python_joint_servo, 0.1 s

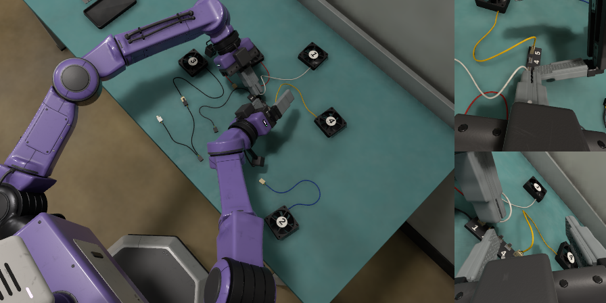R joints 131 -9 41 88 -121 -48 85, 662 75 60, 92 19 -34, 38 -55 74, 92. L joints 103 27 64 46 10 -90 -59, 661 133 45, -1 -78 -62, -100 2 -1, 1. Torso joints 527. Camera 299 -161 921, 21 24 -95, 73 -68 -1
right.servo_j([2.295, -0.149, 0.709, 1.533, -2.119, -0.841, 1.483])
right.gripper.move(0.092)
left.servo_j([1.804, 0.478, 1.125, 0.802, 0.177, -1.575, -1.027])
left.gripper.move(0.001)
torso.move(0.527)

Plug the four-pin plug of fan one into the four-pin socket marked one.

right.servo_j([2.280, -0.159, 0.704, 1.517, -2.117, -0.837, 1.477])
right.gripper.move(0.094)
left.servo_j([1.776, 0.461, 1.124, 0.769, 0.182, -1.582, -1.041])
left.gripper.move(0.000)
